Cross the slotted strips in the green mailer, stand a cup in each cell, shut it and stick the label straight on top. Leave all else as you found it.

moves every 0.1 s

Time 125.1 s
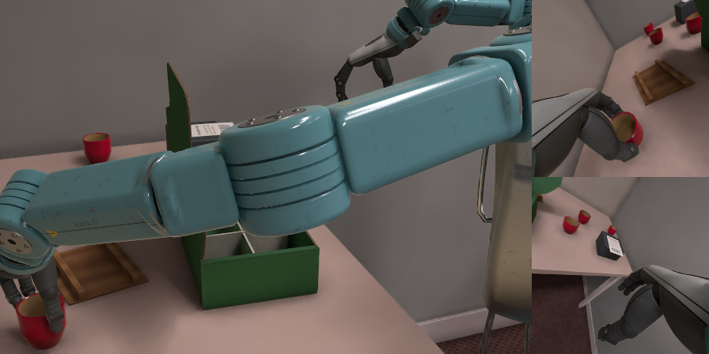C523 R549594564500600500412500548075t515501624i521591626m504592626e636554587 L431620426509599513572503430054t515488624i521419626m504420625e505552375

Lt501485499i499508499m500505499
Lt501487499
L500498500t501486498i500509499m500506499
L500495500
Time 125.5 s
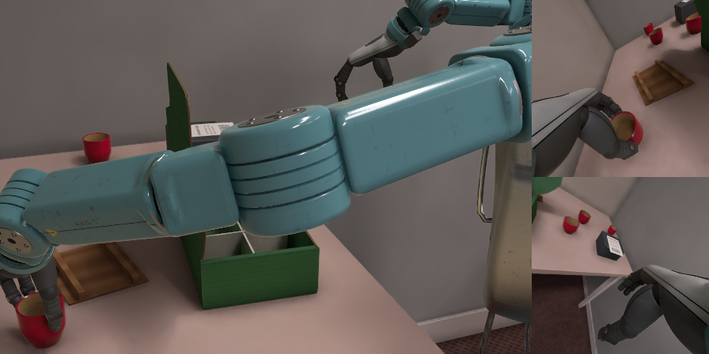C523 R549594564500600500412500548075t515501624i521591626m504592626e636554587 L431620426509599513572503430050t515485624i521420625m504421625e505552375

L501487501
L504478501
L509467503
L514458505500501500500
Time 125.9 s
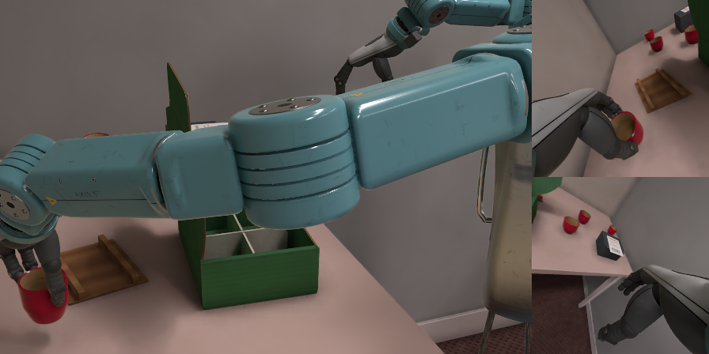C523 R549594564500600500412500548075t515501624i521591626m504592626e636554587 L433609427509599513572503430050t515486624i521420625m504421625e507549372

L518452507
L520449509500502500500
L522448510
L523448510500502499500
